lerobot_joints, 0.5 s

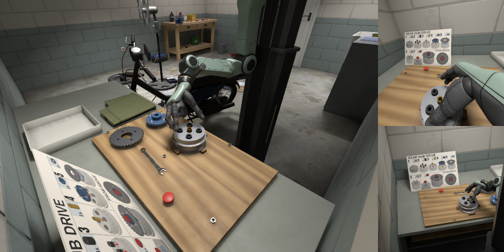R joints -9 -11 115 37 -68 5, 452 232 132, -18 61 -78, 97 26 -2, 110, tips 20 -9 149, 30 123 150, 7 116 150, -13 48 80. Torso joints 747. Base. Camera 668 815 534, -29 -77 -56, -93 36 -2
{"j1.pos": -9.0, "j2.pos": -10.8, "j3.pos": 114.7, "j4.pos": 37.2, "j5.pos": -68.4, "j6.pos": 5.2, "grip.pos": 95, "thumb_x.pos": 19.7, "thumb_y.pos": -9.3, "thumb_z.pos": 148.6, "index_x.pos": 29.8, "index_y.pos": 123.2, "index_z.pos": 149.9, "middle_x.pos": 7.3, "middle_y.pos": 116.2, "middle_z.pos": 150.5, "ring_x.pos": -13.3, "ring_y.pos": 48.2, "ring_z.pos": 79.6, "t1.pos": 746.9, "forward.pos": 0.0, "left.pos": 0.0, "turn_left.pos": 0.0}

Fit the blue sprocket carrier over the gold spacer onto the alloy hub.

{"j1.pos": -7.7, "j2.pos": -10.3, "j3.pos": 118.0, "j4.pos": 32.7, "j5.pos": -71.6, "j6.pos": 6.8, "grip.pos": 90, "thumb_x.pos": 19.8, "thumb_y.pos": -3.9, "thumb_z.pos": 148.7, "index_x.pos": 30.2, "index_y.pos": 117.0, "index_z.pos": 150.0, "middle_x.pos": 8.1, "middle_y.pos": 114.9, "middle_z.pos": 149.9, "ring_x.pos": -13.4, "ring_y.pos": 47.9, "ring_z.pos": 79.3, "t1.pos": 746.9, "forward.pos": 0.0, "left.pos": 0.0, "turn_left.pos": 0.0}
